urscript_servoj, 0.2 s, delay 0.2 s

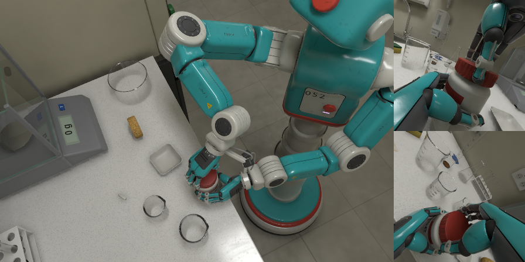R joints -37 128 42 122 72 -74 100, 356 -205 1013, 0 0 -100, 83 -55 0, 48, tips 6 2 82, 16 58 83, 4 61 83, -8 59 80, -18 54 73. L joints 34 -11 -52 79 13 -17 83, 357 -216 966, -1 -99 -15, -99 3 -13, 52, tips 11 5 81, 14 -58 83, 3 -56 84, -8 -56 81, -18 -56 72. Torso joints 360. Camera 593 -73 1711, -43 -24 -87, -34 94 -9
servoj([-0.6411, 2.2365, 0.7377, 2.1377, 1.2591, -1.2929, 1.7530]) # right
rq_move(62) # right
set_thumb([0.006, 0.002, 0.082]) # right
set_index([0.016, 0.058, 0.083]) # right
set_middle([0.004, 0.061, 0.083]) # right
set_ring([-0.008, 0.059, 0.080]) # right
set_little([-0.018, 0.054, 0.073]) # right
servoj([0.5974, -0.1897, -0.9012, 1.3736, 0.2183, -0.3020, 1.4554]) # left
rq_move(44) # left
set_thumb([0.011, 0.005, 0.081]) # left
set_index([0.014, -0.058, 0.083]) # left
set_middle([0.003, -0.056, 0.084]) # left
set_ring([-0.008, -0.056, 0.081]) # left
set_little([-0.018, -0.056, 0.072]) # left
set_torso([0.360])

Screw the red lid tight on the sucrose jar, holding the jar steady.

servoj([-0.7098, 2.3711, 0.7830, 2.0338, 1.3849, -1.4727, 2.0766]) # right
rq_move(124) # right
set_thumb([0.018, 0.042, 0.071]) # right
set_index([0.013, 0.037, 0.080]) # right
set_middle([0.003, 0.047, 0.081]) # right
set_ring([-0.008, 0.052, 0.080]) # right
set_little([-0.018, 0.056, 0.072]) # right
servoj([0.5921, -0.1914, -0.8973, 1.3755, 0.2116, -0.3045, 1.4545]) # left
rq_move(103) # left
set_thumb([0.008, -0.034, 0.078]) # left
set_index([0.013, -0.040, 0.081]) # left
set_middle([0.004, -0.033, 0.076]) # left
set_ring([-0.008, -0.051, 0.081]) # left
set_little([-0.018, -0.052, 0.073]) # left
